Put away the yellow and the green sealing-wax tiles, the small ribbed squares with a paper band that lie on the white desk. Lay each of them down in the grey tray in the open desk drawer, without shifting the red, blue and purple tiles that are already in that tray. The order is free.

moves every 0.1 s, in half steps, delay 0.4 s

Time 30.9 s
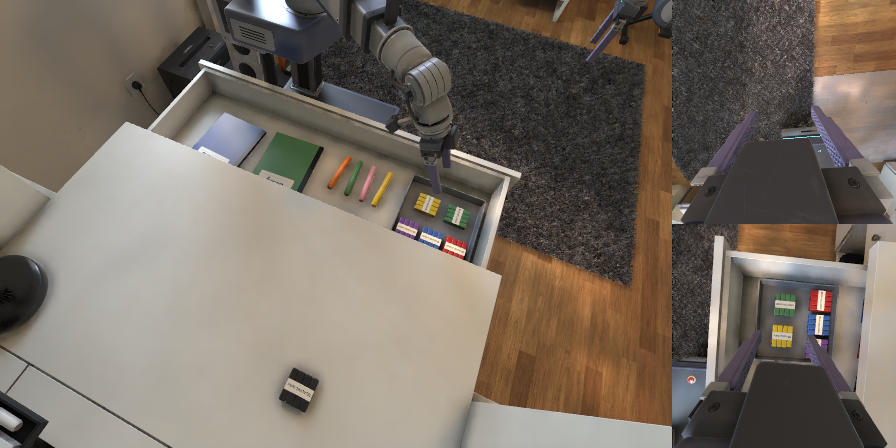C565 R563657355537592483459500409066e529600389 L690661472500600500459500409080e668600483

hold
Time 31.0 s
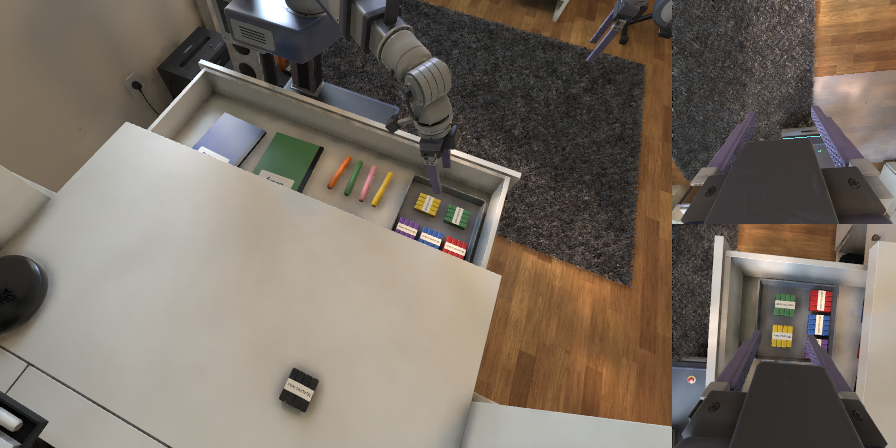C565 R563657355537592483459500409066e529600389 L690661472500600500459500409080e668600483

done
